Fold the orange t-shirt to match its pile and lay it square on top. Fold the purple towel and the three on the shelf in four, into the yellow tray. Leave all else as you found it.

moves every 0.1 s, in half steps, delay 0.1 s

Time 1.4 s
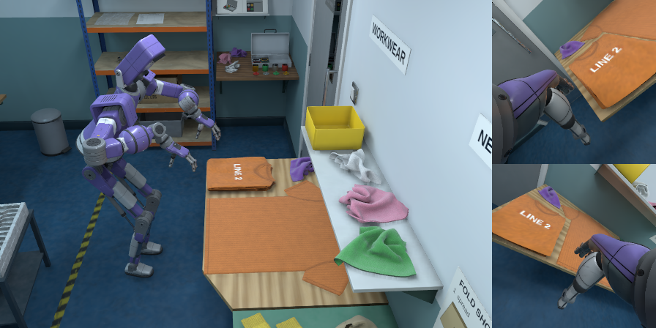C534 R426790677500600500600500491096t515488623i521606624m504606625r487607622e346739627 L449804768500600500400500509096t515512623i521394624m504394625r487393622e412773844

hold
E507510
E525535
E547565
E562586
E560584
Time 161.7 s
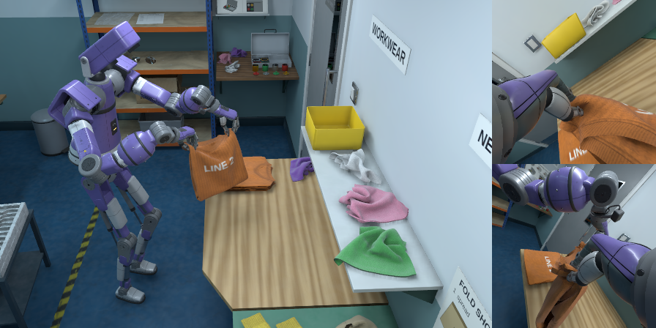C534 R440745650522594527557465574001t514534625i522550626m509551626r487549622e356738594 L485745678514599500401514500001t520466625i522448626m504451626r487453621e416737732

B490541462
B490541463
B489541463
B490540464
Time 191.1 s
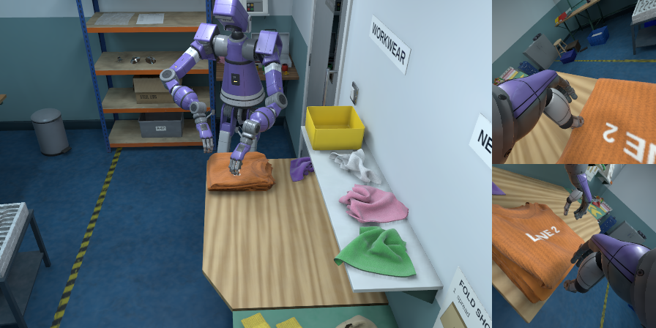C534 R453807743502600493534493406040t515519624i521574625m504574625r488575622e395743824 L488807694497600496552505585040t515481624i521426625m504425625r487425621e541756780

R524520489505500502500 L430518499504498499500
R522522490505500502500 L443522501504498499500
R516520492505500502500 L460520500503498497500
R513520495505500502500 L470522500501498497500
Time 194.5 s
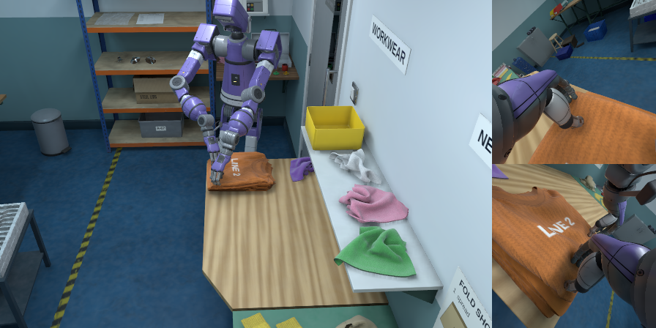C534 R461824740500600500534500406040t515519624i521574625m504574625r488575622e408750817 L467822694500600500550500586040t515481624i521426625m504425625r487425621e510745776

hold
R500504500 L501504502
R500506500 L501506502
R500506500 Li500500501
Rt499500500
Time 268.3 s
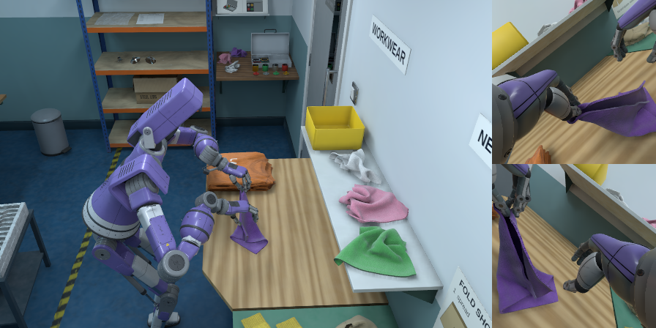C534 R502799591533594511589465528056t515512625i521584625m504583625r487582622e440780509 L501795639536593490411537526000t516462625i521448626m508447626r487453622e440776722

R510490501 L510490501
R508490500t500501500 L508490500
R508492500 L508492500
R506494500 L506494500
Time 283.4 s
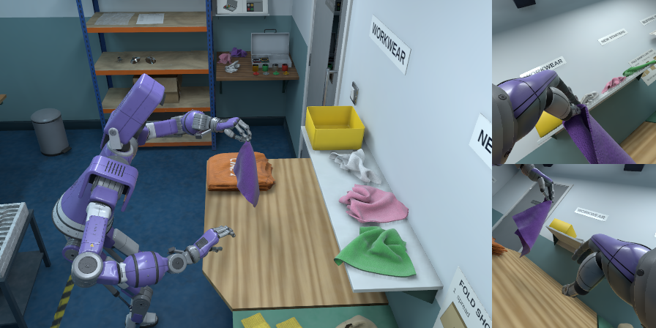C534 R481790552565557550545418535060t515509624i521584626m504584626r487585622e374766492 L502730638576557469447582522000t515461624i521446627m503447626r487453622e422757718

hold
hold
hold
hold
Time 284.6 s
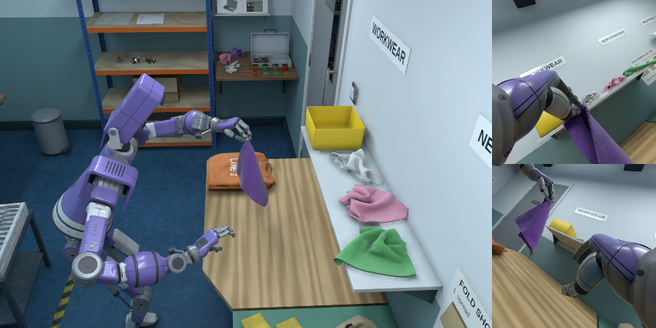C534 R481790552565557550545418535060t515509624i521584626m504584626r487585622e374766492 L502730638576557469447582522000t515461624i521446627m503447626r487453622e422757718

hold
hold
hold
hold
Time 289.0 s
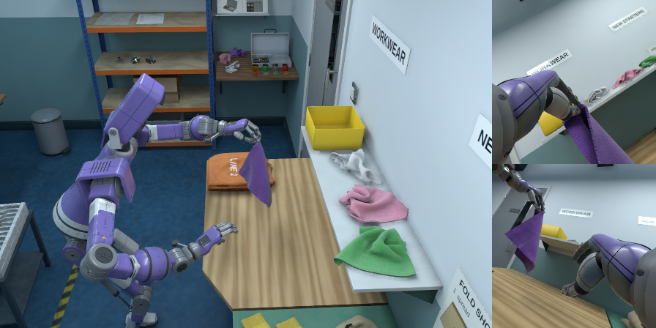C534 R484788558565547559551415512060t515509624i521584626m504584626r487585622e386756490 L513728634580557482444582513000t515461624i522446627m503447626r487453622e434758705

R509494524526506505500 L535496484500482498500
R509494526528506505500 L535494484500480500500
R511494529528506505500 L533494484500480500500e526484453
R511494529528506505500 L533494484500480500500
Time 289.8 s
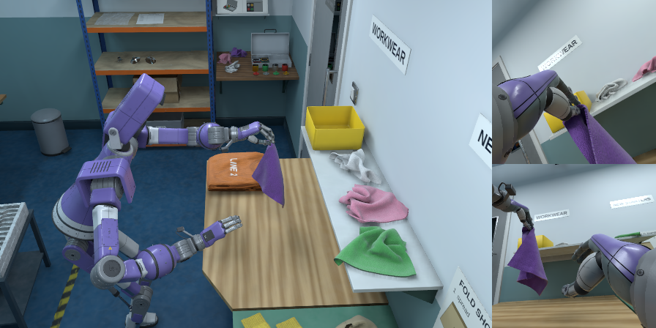C534 R488784571568526568557423472060t515509624i521584626m504584626r487585622e388776498 L527726628582557507443582495000t514461624i522446627m503447627r487453622e444754684

R512492535532506507500 L525496487500478500500
R512492535530508507500 L523496489500478500500
R512492537532508505500 L521498489500476500500
R510494535532508505500 L516498491500478498500
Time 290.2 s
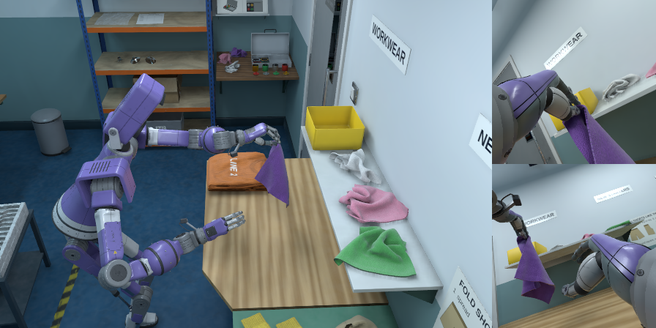C534 R491782577570515569559432455060t515509624i521584626m504584626r487585622e390787505 L532725626580557518444582488000t514461624i522447627m503447627r487453622e448751673

R512492535530506505500 L514498491500478498500
R512490537530506505500 L512498493500478500500
R512492537530508505500 L510498492500478500500e502476456
R510494535530508507500 L506500496500480500500e502474464
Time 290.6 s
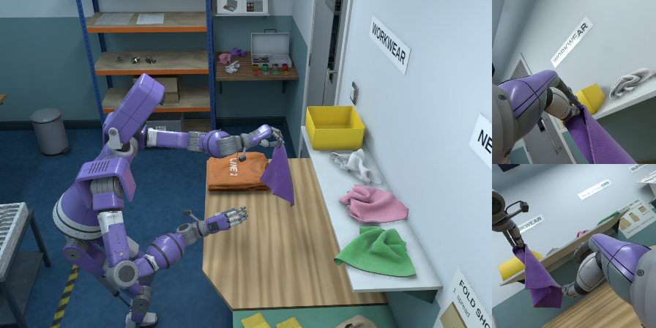C534 R494780585574501567558449437060t515509624i521584626m504584626r487585622e393797516 L536725624576557532447582477000t513461624i521447626m503447627r487453622e449748662

R510492533528506507500 L504498498500482500500
R510492533528506505500 L500498498500490500500
R510494533526506505500
R510494533526506505500
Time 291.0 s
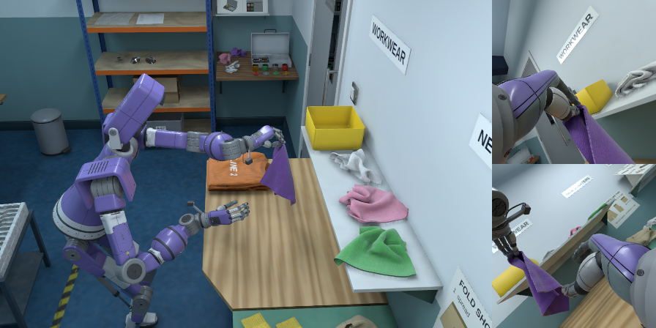C534 R496778591577492563557464426060t515509624i521584626m504584626r487585622e396805528 L537725624571557541450582471000t513461624i521447626m503447627r487453622e449744655

R511492531524506505500
R511492529524506505500
R509492526520504503500
R509494526520504503500
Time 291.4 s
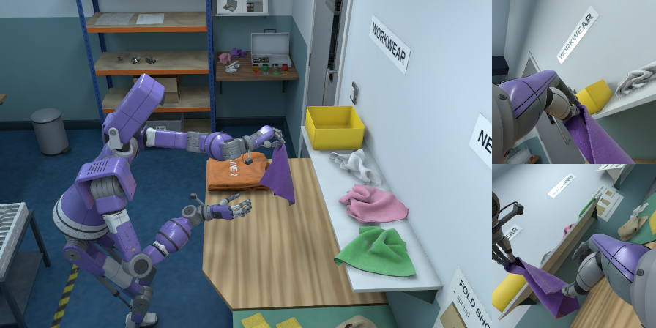C534 R499776598580483557554482418060t515509624i521584626m504584626r487585622e399810540 L537725624571557541451582471000t513461624i521447626m503447627r487453622e449744656

R509494524518504503500
R507494522516504505500
R505494522516504505500
R505496518514504503500
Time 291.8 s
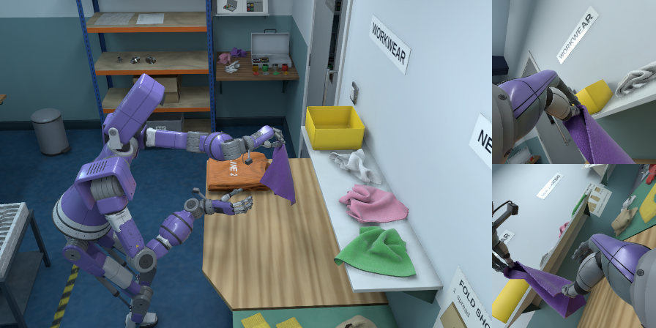C534 R501775603582478552552494415060t515509624i521584626m504584626r487585622e401812549 L537725624571557541450582471000t513461624i521447626m503447627r487453622e449744656

R505498514512502503500
R504498508
R502498504502500500500
R500500500
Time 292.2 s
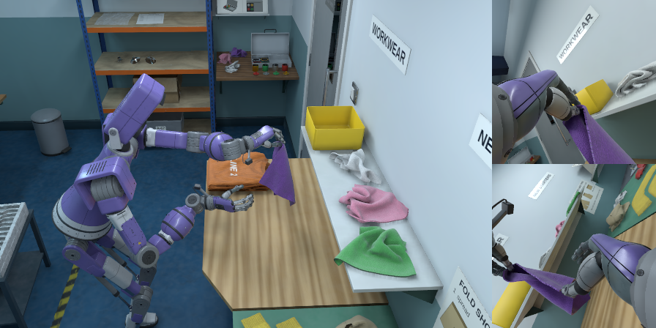C534 R502774606584475549551502414060t515509624i521584626m504584626r487585622e402813555 L537725624571557541450582471000t513461624i521447626m503447627r487453622e449744656

hold
hold
hold
hold
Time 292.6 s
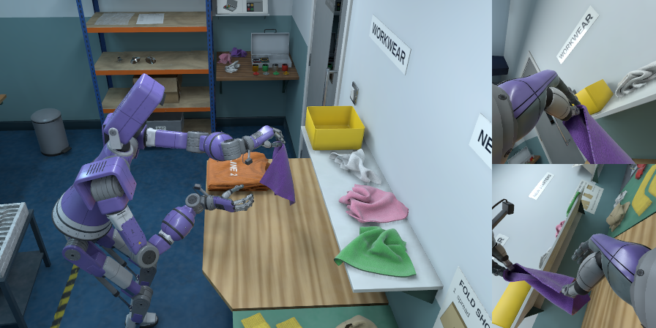C534 R502774606584475549551502414060t515509624i521584626m504584626r487585622e402813555 L537725624571557541450582471000t513461624i521447626m503447627r487453622e449744656

hold
hold
hold
hold
hold
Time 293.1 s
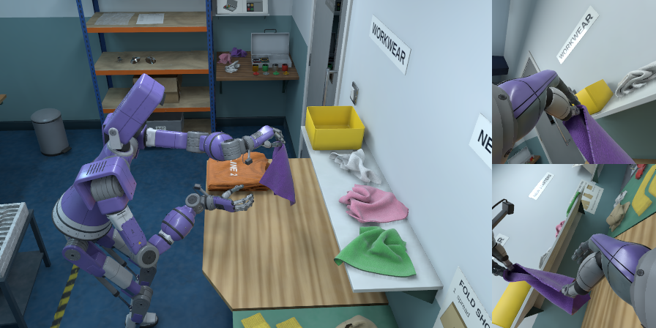C534 R502774606584475549551502414060t515509624i521584626m504584626r487585622e402813555 L537725624571557541450582471000t513461624i521447626m503447627r487453622e449744656

hold
hold
R500500502t500501500m500499500e506498498
R500500508500504500500t500505500i500496500m500495500r500495500e512496505
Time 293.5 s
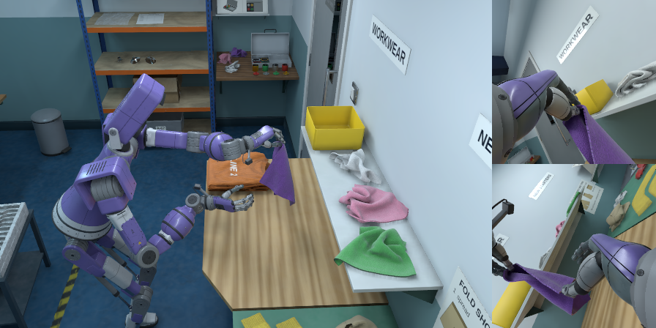C534 R502774606584475549551502414060t515509624i521584626m504584626r487585622e402813555 L537725624571557541450582471000t513461624i521447626m503447627r487453622e449744656

R499500516498510498500m500495500e515496517
R501500524498514498500t500505500i500496500m500495500r500495500e519496531
R501500528498516496500t500504500i500495500m500497500r500496500e520496539
R505498532496520496500t500509499i500495499m500497499e522494551
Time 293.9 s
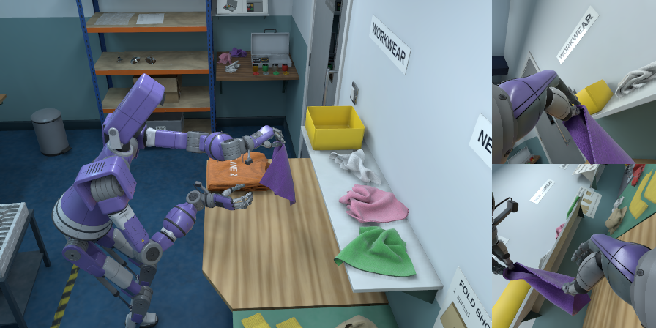C534 R502774609587474542544501410050t515514624i521580626m504578626r487580622e404812558 L537725624571557541450582471000t513461624i521447626m503447627r487453622e449744656

R507500532496522496500t500501500i500498500m500499500
R510498535496524496500t500506499i500496499m500498499
R512498533496526496500t500498500i500501500m500501500
R517496531496526494500i500501500m500501500e535474558
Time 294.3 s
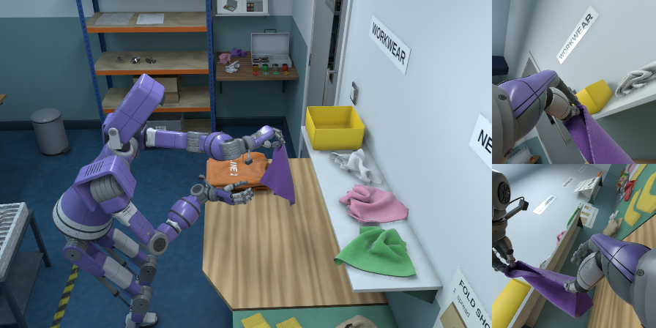C534 R504774615592472529529497404041t515520624i521575625m504576625r487578622e408810570 L537725624571557541450582471000t513461624i521447626m503447627r487453622e449744656

R519496527496526494500e548466548
R523496519496526496500e552462542
R525496515496524496500e550458540
R532492509496518496500e547458530
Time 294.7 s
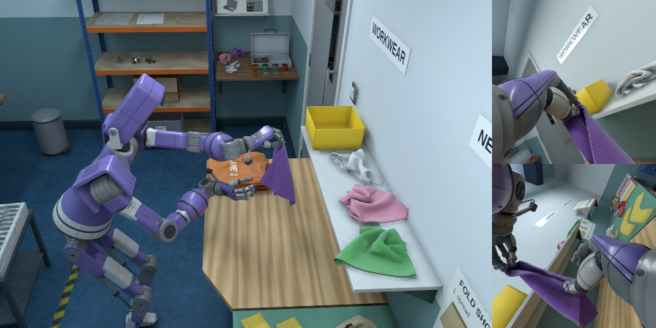C534 R508773620594469511510493401044t515518624i521577625m504577625r487578622e417804581 L537725624571557541450582471000t513461624i521447626m503447627r487453622e449744656

R538490506498512498500e545458518
R546486504e545458512
R550482502e544456508
R548484502e538458506
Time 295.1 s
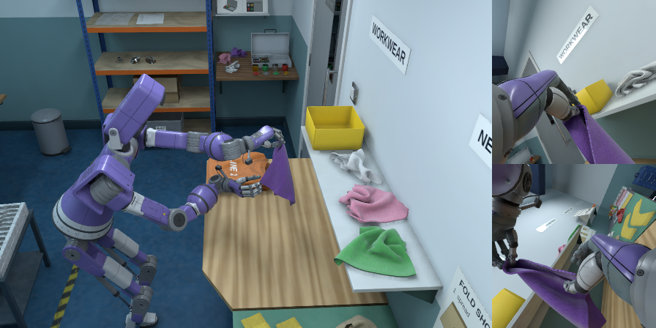C534 R516770621594467505502492400045t515518624i521577625m504577625r487578622e427795586 L537725624571557541450582471000t513461624i521447626m503447627r487453622e449744656

R540486502e530462505
R524490501e518476503
hold
hold
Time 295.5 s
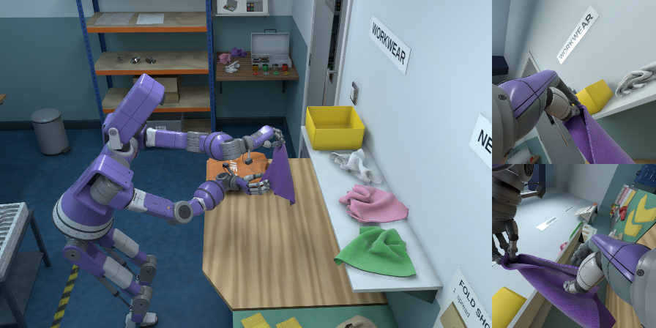C534 R523768621594467505502492400045t515518624i521577625m504577625r487578622e433787587 L537725624571557541450582471000t513461624i521447626m503447627r487453622e449744656

hold
Rt500502500i500498500m500498500r500497500
Rt500504500i500495500m500495500r500494500
hold
Rt500503500i500495500m500495500r500494500
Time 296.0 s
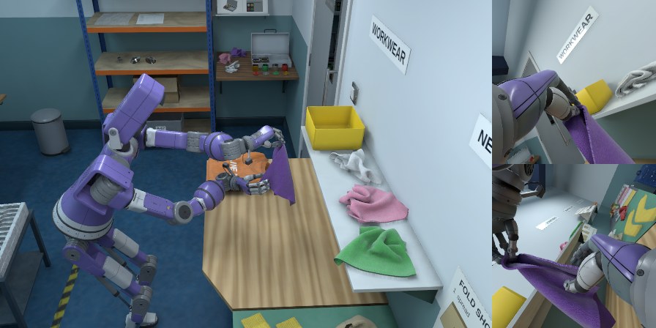C534 R523768621594468505502492400039t515520624i521574625m504574625r487573622e434787587 L537725624571557541450582471000t513461624i521447626m503446627r487453622e449744656

Rt500503500i500496500m500495500r500494500
Rt500503500i500496500m500495500r500494500
Rt500503500i500496500m500495500r500494500
Rt500503500i500496500m500495500r500494500
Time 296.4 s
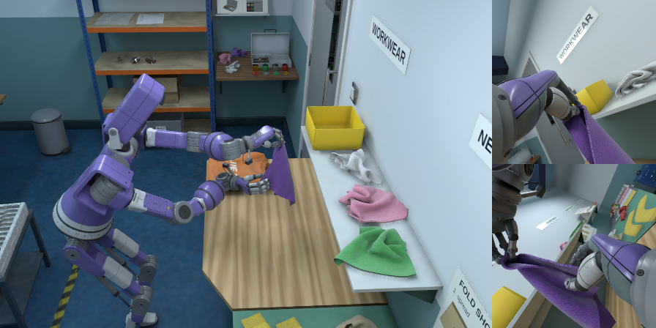C534 R523768621594468505502492400030t516523624i521568625m504568625r487566622e433787587 L537725624571557541450582471000t513461624i521447626m503446627r487453622e449744656

Rt499503500i500496500m500495500r500494500
Rt499504500i500495500m500495500r500494499
Ri500495500m500495500r500494499
Rt500504500i500495500m500495500r500494500
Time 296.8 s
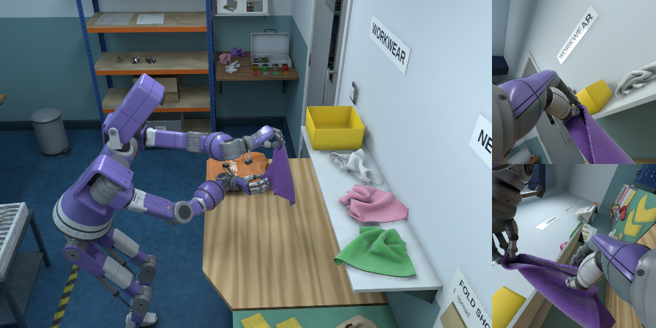C534 R523768621594468505502492400020t515527624i521563625m504562625r487559622e433787587 L537725624571557541450582471000t513461624i521447626m503446627r487453622e449744656

Rt500504500i500495500m500495500
Rt500504500i500495500m500495500r500495500
Rt500504500i500495500m500495500r500494500
Rt500504500i500495500m500495500r500494500
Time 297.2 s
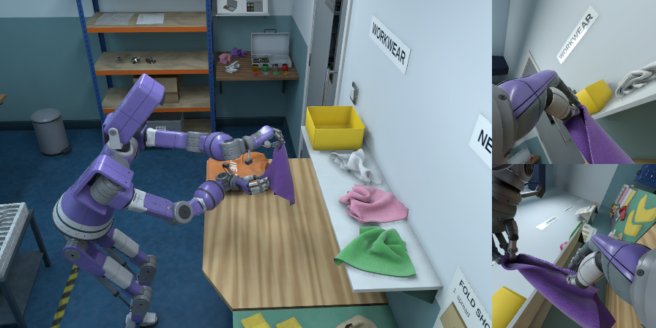C534 R523768621594468505502492400009t515532624i521557625m504555625r487552622e433787587 L537725624571557541450582471000t513461624i521447626m503446627r487453622e449744656

Rt500504500i500495500m500495500
Rt500505500i500494500m500495500
Rt500505500i500494499m500495500
Rt500506500
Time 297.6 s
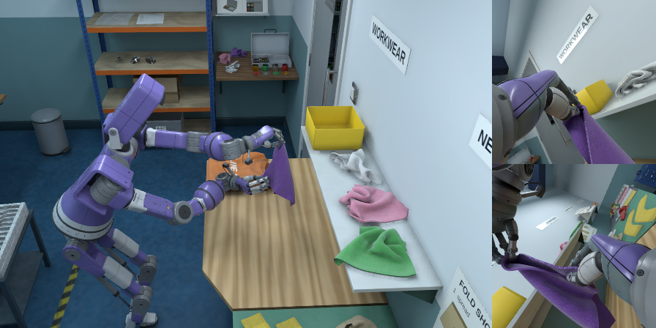C534 R523768621594468505502492400001t515535625i521552626m504550626r487547622e433787587 L537725624571557541450582471000t513461624i521447626m503446627r487453622e449744656

Rt500504499i500497499m500499499
Rt502519494i499488496m501494497
Rt504533485i498479490m501489494
Rt507543476i496474486m501486492
hold
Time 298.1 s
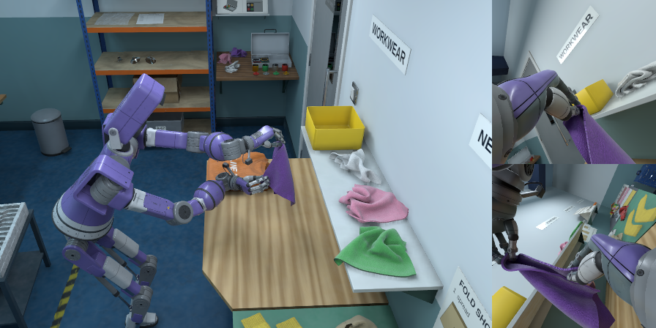C534 R523768621594468505502492400000t514537625i521549625m505548626r487547622e433787587 L537725624571557541450582471000t513461624i521447626m503446627r487453622e449744656

Rt507542476
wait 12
R498502496496498502500 L498502502
R494504490494496502500e503510468 L494504506500502502500
R491506486490494504500e504512454 L490506508500504502500
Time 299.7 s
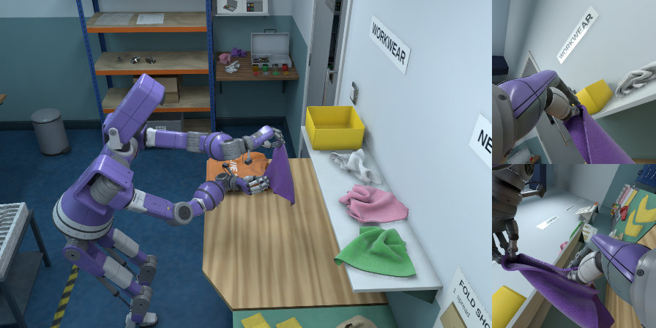C534 R523768621595468506503490401000t514538624i522549625m505548626r487547622e433788586 L536725624571557541450582471000t513461624i521447626m503446627r487453622e449744656

R491504486490492504500e504510450 L488506507500504502500
R489504483488490503500 L488506509500504502500
R489506483488490503500 L486510509498504504500
R487508481486490505500 L483510511498504504500
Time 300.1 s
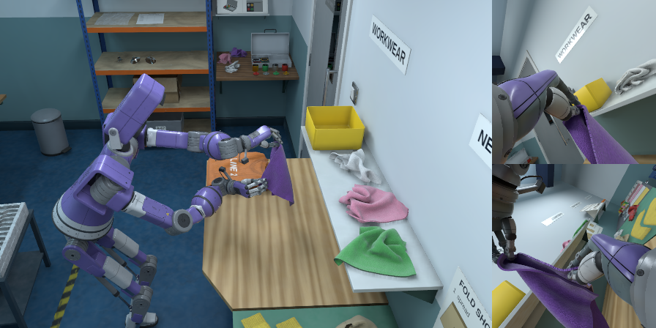C534 R520769618595472514510482402000t514538624i522549625m505548626r487547622e434790576 L534726626571559538448581473000t513461624i521447626m503447627r487453622e449746660

R487506479486488505500 L483510511500506504500e499506530
R485504477484488505500 L481512511500506504500
R485504477484488505500 L481514511498506504500
R485506475482486505500 L479516513498506506500
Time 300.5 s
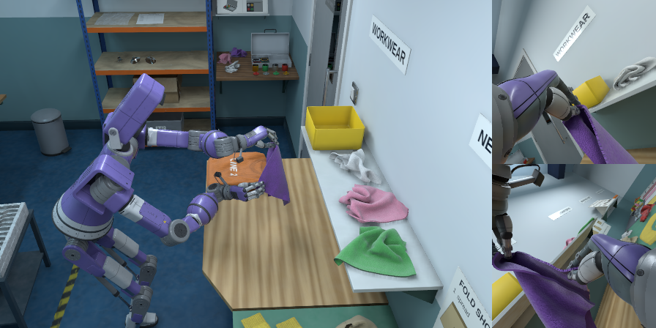C534 R518771614594478525518473406000t514538624i522549625m505548626r487547622e432793565 L530729628571561535445579474000t513461624i521447626m503447627r487453622e449748666

R485504475482484505500 L479514513500506504500
R483502473482484505500 L477518513500508504500
R483500475480484505500 L475520513498508506500
R483500475478484507500 L475520515498508506500
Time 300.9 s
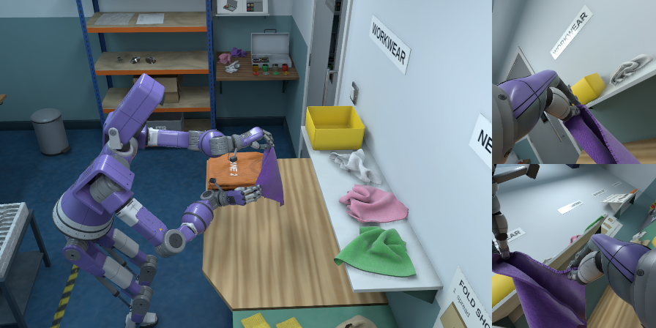C534 R514772609592486537530462412000t514538624i522549625m505548625r487547622e429794551 L526732630571563530441577477000t513461624i521447626m503447627r487453622e448752672

R483500473478484507500 L475522515498508506500
R483498473480484507500 L473524513498508506500
R483498473480482507500 L471526511500508506500
R485498473478482507500 L473526513500508506500t507460477
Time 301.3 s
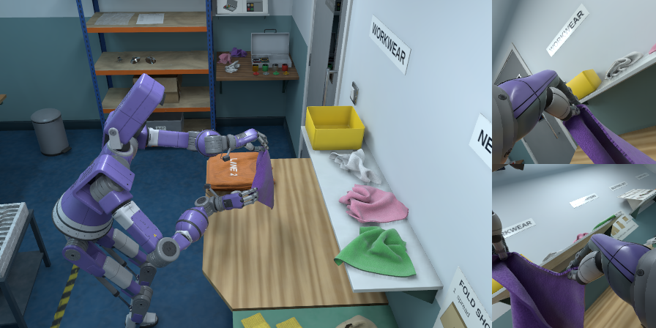C534 R510772604587497549542451423000t514538624i522549625m505547625r487547622e426791536 L520737633570567525437575479000t514461624i521447626m503447627r487453622e445757679

R483498473478482507500 L473526513498508506500e486516533
R483496477478482507500 L471526511498508506500e487514531
R483494477478482507500 L469528511498508506500
R485494477478482507500 L471530511498508506500
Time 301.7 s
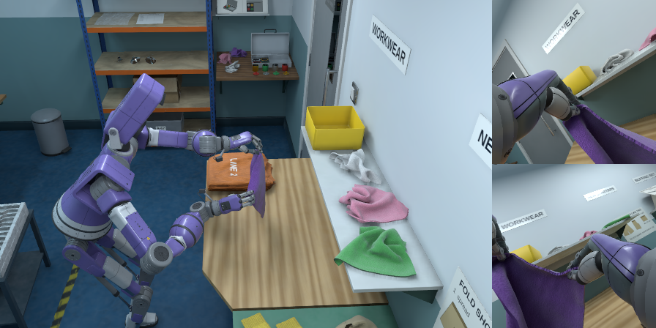C534 R507772600580510559553442438000t514539624i522549625m505547625r487547622e422784522 L514743635569569520433572483000t514461624i521447626m503447627r487453622e443760685

R485494479478484507500 L472530509498508506500
R487492479478484507500 L474528507500508506500
R487492481478484507500 L474530507500508506500
R487490483480482507500 L472530505500508506500
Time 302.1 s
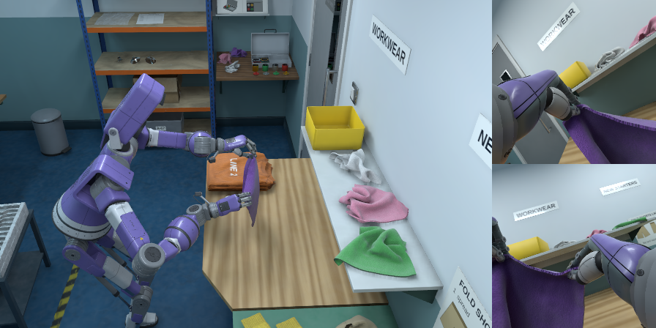C534 R503771596572524565563437455000t514539624i522549625m505547625r487547622e419775511 L508749637567572515429569486000t514461624i521447626m503447627r487453622e439765691

R487492485480484509500e486446461 L472530505498508504500
R489492485480484507500e488448467 L474528501498506504500
R489490487480484507500 L476528501498506506500e485510519
R488492489482486507500 L478526499500506506500
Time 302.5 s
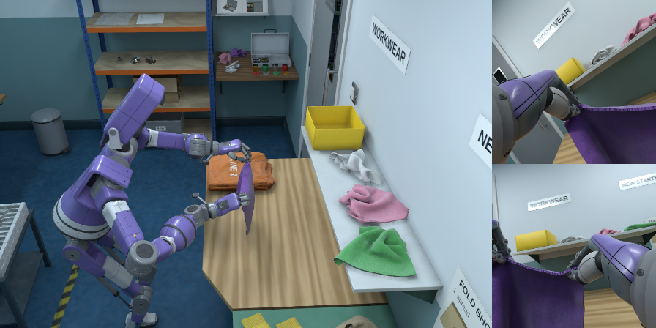C534 R500770593562538569570435472000t515539624i522549625m505547625r487547622e416765504 L503755637566574511426567489000t514461624i521447626m503447627r487453622e435769695

R488492491484486505500 L478526501500506504500
R490494492484486505500 L478528499500506504500
R492492492484488505500 L480522499498506504500
R492492494486490505500 L482522499498506504500
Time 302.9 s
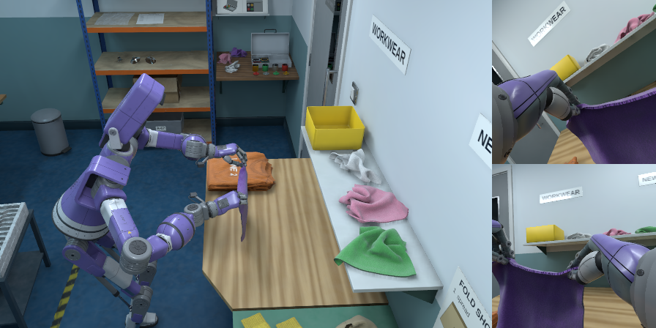C534 R498769591555547569575435485000t515539624i522549625m505547625r487547622e413757499 L498760637564576508424565492000t514461624i521447626m503447627r487453622e432772698

R492492496488490505500 L484520501500506504500
R492494498488490503500e500454492 L484518499500506504500
R494494496488492503500e502444492 L486516499
R494494496490492504500 L488514499500504502500
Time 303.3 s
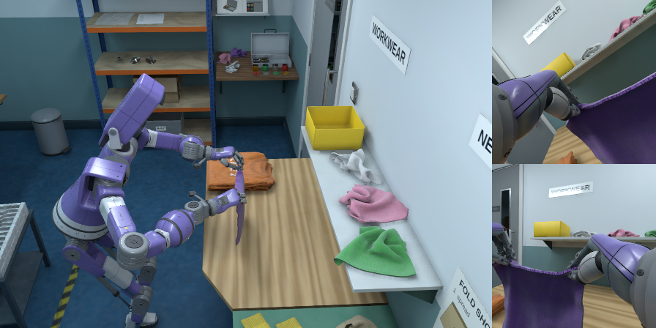C534 R496768590548555568577437497000t515539624i522549625m505547625r487547622e412750497 L495765637563578505422563495000t514461624i521447626m503447627r487453622e429774701

R496496496492494504500 L490512500500504502500
R498498496 L494508500
hold
hold
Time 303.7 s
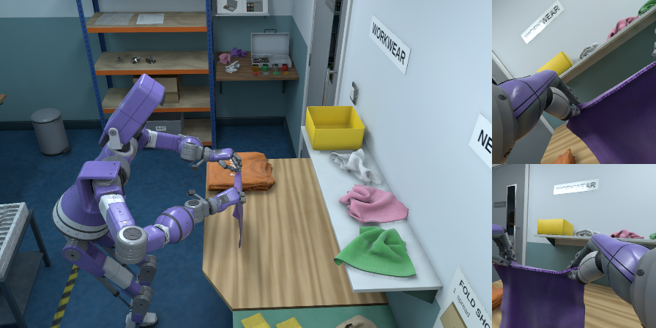C534 R495767589544560567579438503000t515539624i522549625m505547625r487547622e412742497 L493767637562579503421562496000t514461624i521447626m503447627r487453622e428775702

hold
hold
hold
hold
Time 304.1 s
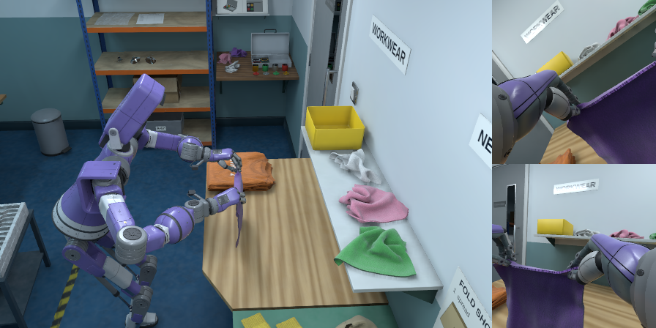C534 R495767589544560567579438503000t515539624i522549625m505547625r487547622e412742496 L493767637562579503421562496000t514461624i521447626m503447627r487453622e428775702

hold
hold
hold
hold
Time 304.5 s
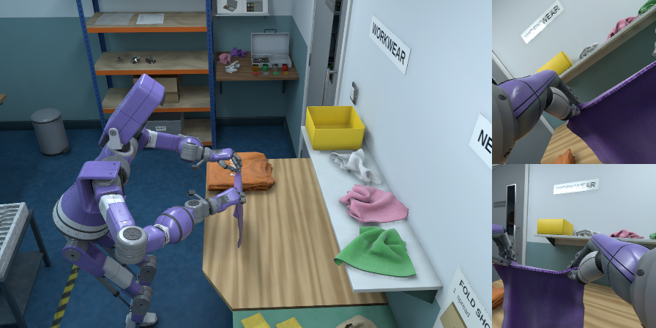C534 R495767589544560567579438503000t515539624i522549625m505547625r487547622e412742496 L493767637562579503421562496000t514461624i521447626m503447627r487453622e428775702

hold
hold
hold
hold
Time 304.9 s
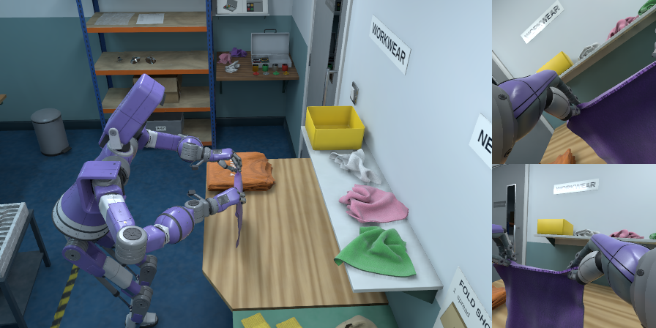C534 R495767589544560567579438503000t515539624i522549625m505547625r487547622e412742496 L493767637562579503421562496000t514461624i521447626m503447627r487453622e428775702

hold
hold
hold
hold
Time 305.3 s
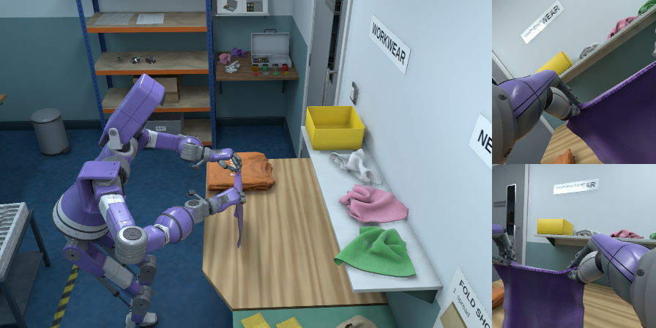C534 R495767589544560567579438503000t515539624i522549625m505547625r487547622e412742496 L493767637562579503421562496000t514461624i521447626m503447627r487453622e428775702

hold
hold
hold
hold
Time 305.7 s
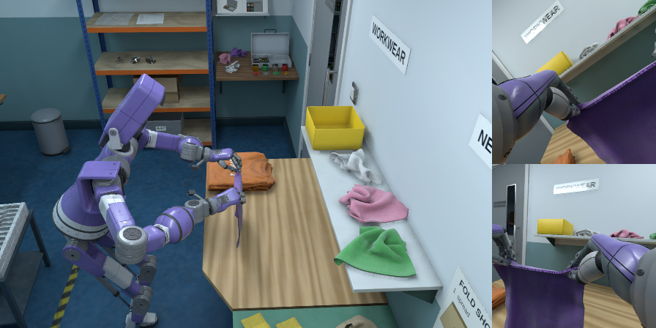C534 R495767589544560567579438503000t515539624i522549625m505547625r487547622e412742496 L493767637562579503421562496000t514461624i521447626m503447627r487453622e428775702

hold
hold
hold
hold
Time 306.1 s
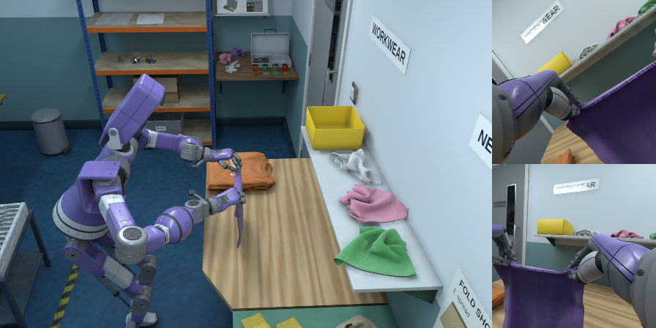C534 R495767589544560567579438503000t515539624i522549625m505547625r487547622e412742496 L493767637562579503421562496000t514461624i521447626m503447627r487453622e428775702

hold
hold
hold
hold
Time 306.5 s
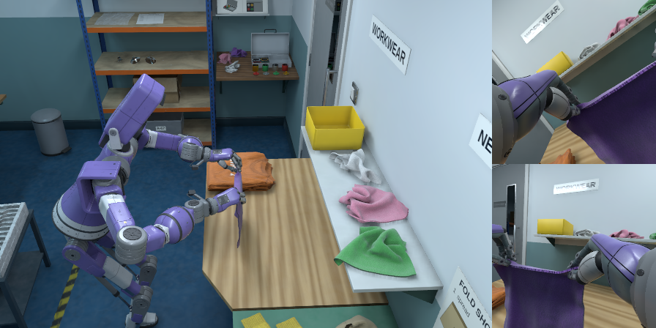C534 R495767589544560567579438503000t515539624i522549625m505547625r487547622e412742496 L493767637562579503421562496000t514461624i521447626m503447627r487453622e428775702

hold
hold
hold
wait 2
R500508500e504490502 L502506502
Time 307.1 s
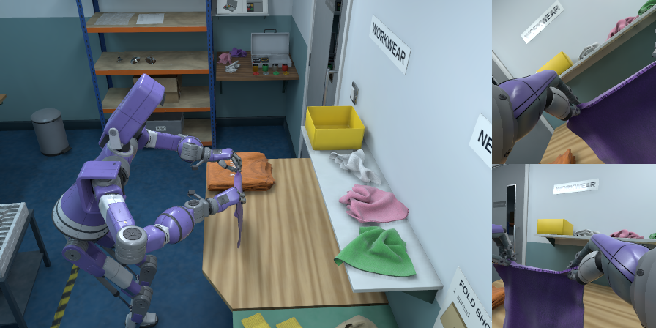C534 R495767589544560567579438503000t515539624i522549625m505547625r487547622e412742496 L493767637562579503421562496000t514461624i521447626m503447627r487453622e428775702

R502516498498500502500 L504514502500500502500
R506520498 L506520504
R508524498500498502500 L508524504500500502500
R508526498500498502500 L510526504500500504500e494504506
